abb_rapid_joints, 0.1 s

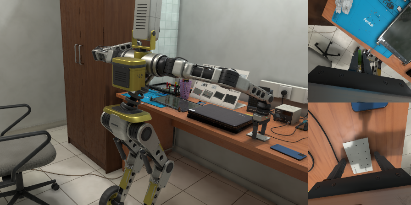R joints 71 87 -96 70 -82 68 78, 326 -616 766, -2 1 -100, -99 10 2, 86. L joints 70 82 -53 129 -81 105 -114, 311 326 964, 0 0 -100, 33 -94 0, 10. Torso joints 348. Base. Camera -1034 -1065 1320, 71 64 -29, 68 -74 4
T_ROB_R: MoveAbsJ [71.0,86.7,-95.7,70.4,-82.3,67.8,77.9], vmax, fine, tool0;
T_ROB_R: g_MoveTo 85.6;
T_ROB_L: MoveAbsJ [70.0,82.2,-52.6,128.6,-80.7,105.3,-113.8], vmax, fine, tool0;
T_ROB_L: g_MoveTo 10.2;
Set_torso [348.0];
Set_base [0.0,0.0,0.0];

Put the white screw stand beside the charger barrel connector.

T_ROB_R: MoveAbsJ [72.7,88.2,-93.8,72.2,-83.7,71.1,78.6], vmax, fine, tool0;
T_ROB_L: MoveAbsJ [70.0,82.2,-52.6,128.7,-80.7,105.2,-113.9], vmax, fine, tool0;
T_ROB_L: g_MoveTo 0.2;
